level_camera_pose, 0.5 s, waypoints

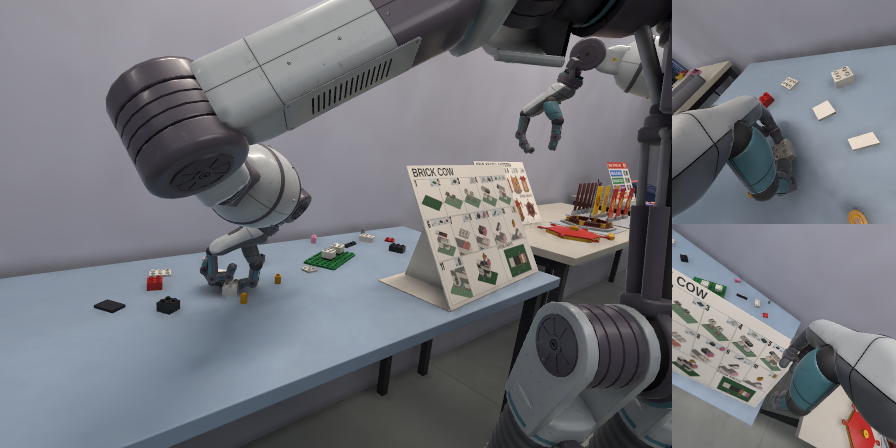R 582 12 1187, 15 98 -16, -64 22 74, 45, tips 21 26 153, 30 90 155, 5 91 154. L -207 388 875, 1 100 0, 100 -1 10, 13, tips 25 -33 133, 27 -80 135, 9 -54 89. Base. Camera 394, 2 24 97, 100 -9 0
R645503547515598484436522574045t500500500i500500500m500500500 L448597469501600500600499510013t500500500i500500500m500500500 B500500500

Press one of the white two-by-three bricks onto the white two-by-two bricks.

L456589478501600500600499505000t501486495i503516493m500500492
